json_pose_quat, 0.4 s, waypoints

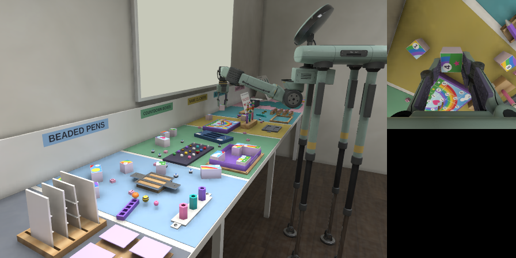R 683 -310 125, 1 0 -100, -94 -35 -1, 38. Base. Camera 414 1675 460, 23 -94 -26, -97 -24 1
{"arm": {"position": [0.683, -0.310, 0.125], "rotation": [0.001, -0.821, 0.571, -0.004], "gripper": 0.038}, "base": [0.000, 0.000, 0.000]}

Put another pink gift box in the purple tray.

{"arm": {"position": [0.635, -0.167, 0.124], "rotation": [0.002, -0.789, 0.615, 0.002], "gripper": 0.036}}
